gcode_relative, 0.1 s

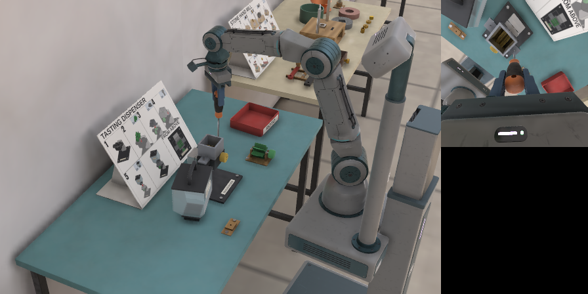R 528 50 1085, -2 -2 -100, 84 -54 -1, 31. Base. Camera -384 1509 2092, 43 -70 -57, -85 -53 0

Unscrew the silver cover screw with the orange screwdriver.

G91 G1 X0.1 Y-0.2 Z-4.2 A0.3 B0.0 C2.0 S21.7
